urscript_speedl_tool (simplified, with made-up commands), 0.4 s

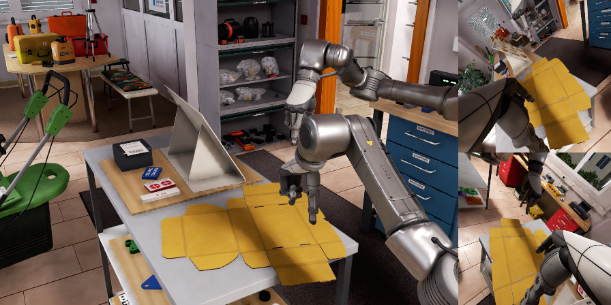R 206 450 1192, 8 99 9, -60 12 -79, 68, tips 9 -7 134, 16 107 136, 6 47 80, -11 44 71. L 157 512 874, 4 100 -8, 36 -9 -93, 64, tips 9 6 134, 17 -102 137, 7 -47 80, -11 -43 71. Base. Camera 692, -1 39 92, 100 2 0

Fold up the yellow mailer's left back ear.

right: speedl(in_tool([-0.141, 0.085, 0.172, -0.03, 0.01, 0.25]), a=5)
right: rq_move(104)
right: set_thumb([0.000, 0.003, -0.002])
right: set_index([0.000, 0.003, 0.001])
right: set_middle([0.000, 0.000, 0.000])
right: set_ring([0.000, 0.000, 0.000])
left: speedl(in_tool([-0.104, -0.083, 0.191, 0.03, 0.01, -0.21]), a=5)
left: rq_move(116)
left: set_thumb([0.003, -0.016, 0.001])
left: set_index([0.000, 0.019, -0.001])
left: set_middle([0.000, 0.000, 0.000])
left: set_ring([0.000, 0.000, 0.000])
set_base([0.000, 0.000, 0.000])
